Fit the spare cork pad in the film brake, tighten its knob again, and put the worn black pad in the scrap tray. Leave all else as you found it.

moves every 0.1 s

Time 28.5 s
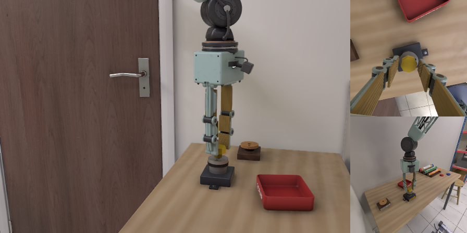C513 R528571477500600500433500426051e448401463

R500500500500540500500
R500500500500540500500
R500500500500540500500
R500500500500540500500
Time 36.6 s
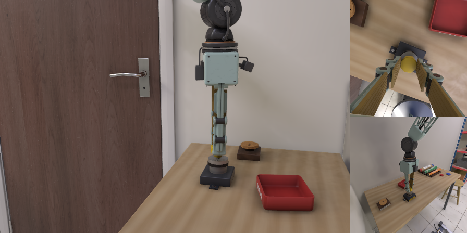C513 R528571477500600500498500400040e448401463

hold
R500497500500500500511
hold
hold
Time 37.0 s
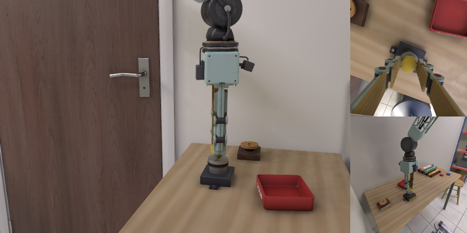C513 R528571477500600500498500400049e448401463

hold
R499502500500504500500
R499501500500519500500
R500501500500533500500
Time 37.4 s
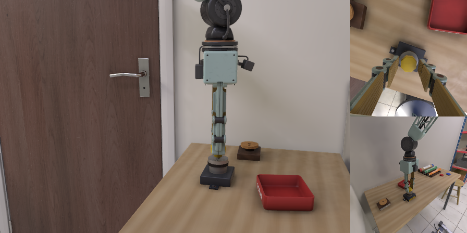C513 R528571477500600500487500401051e448400463

R500501500500539500500
R500500500500540500500
R500500500500540500500
R500500500500541500500
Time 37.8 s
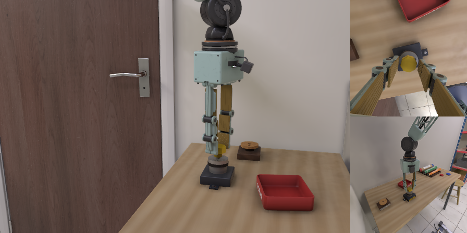C513 R528571477500600500434500425051e448400463

R500501500500541500500
R500500500499540500500
R500500500500540500500
R500500500500541500500
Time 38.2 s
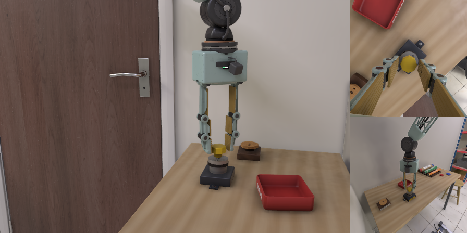C513 R528571477500600500403500477051e448400463

R500500499500540500500
R500500500500540500500
R500500500500540500500
R500500500500540500500
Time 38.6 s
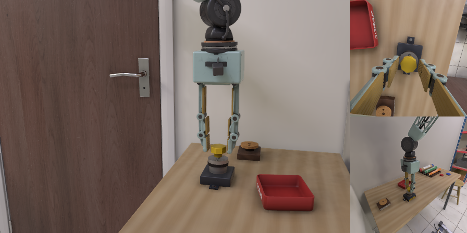C513 R528571477500600500407500536051e448400463

R500501500500540500500
R500500500500540500500
R500500500500540500500
R500500500500540500500
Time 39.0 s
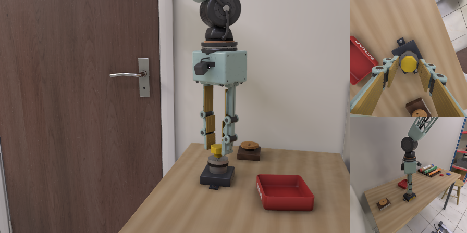C513 R528571477500600500443500582051e448400463

R500501500500541500500
R500500500500541500500
R500500500500540500500
R500500500500540500500
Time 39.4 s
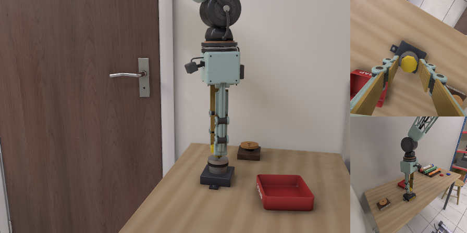C513 R528571477500600500493500600051e448400463

R500501500500540500500
R500500500500540500500
R500500500501540500500
R500500500501537500500
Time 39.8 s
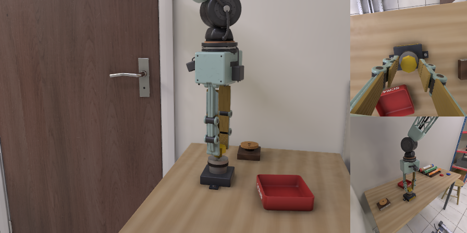C513 R528571477500600500557500582051e448401463

R500500500500522500500
hold
hold
R500500500500500500480
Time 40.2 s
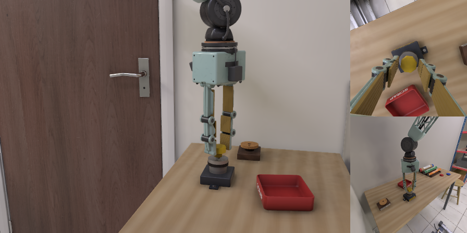C513 R528571477500600500572500569051e448401463

hold
hold
hold
hold
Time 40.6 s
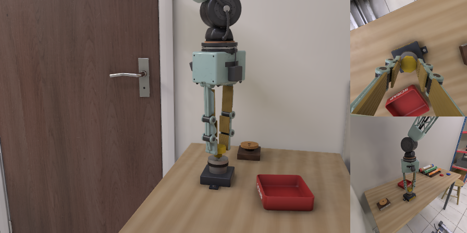C513 R528571477500600500572500569040e448401463

hold
hold
hold
R500500500500483500500
